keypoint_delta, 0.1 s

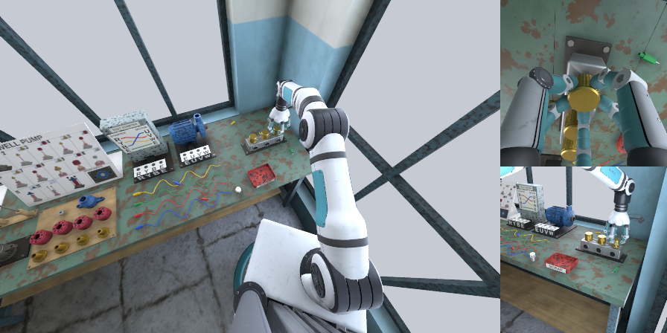R 155 715 691, 0 100 0, -36 0 -93, 36, tips 0 -26 145, 25 -7 145, 15 21 145, -15 20 145, -24 -7 145. Base. Head 18 58. Camera 811, 0 85 52, 100 0 0

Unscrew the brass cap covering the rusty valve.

R501498499486501489516501512t500516492i478506488m488481488r514483488l521507488 B500500500 E500499
